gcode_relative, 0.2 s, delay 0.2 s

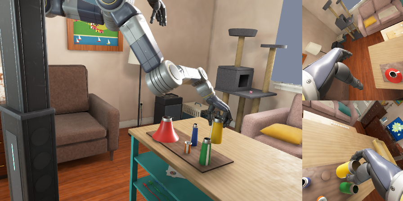R 503 -449 934, 0 0 -100, 47 -88 0, 42, tips 15 18 124, 24 75 125, 6 75 125, -10 40 59, -21 40 54. L 563 -42 1380, 0 0 -100, -100 0 0, 96, tips 15 12 123, 21 -106 124, 4 -106 125, -13 -107 122, -28 -104 102. Camera -451 -765 1272, 78 57 -25, 60 -80 6

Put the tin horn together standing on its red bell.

T1 G91 G1 X3.0 Y26.9 Z15.8 A-0.1 B0.0 C14.3 S27.3
T1 M100 (ring) -0.4 0.8 -0.9
T1 M100 (little) -0.3 0.8 -1.0
T2 G91 G1 X0.4 Y0.1 Z-0.2
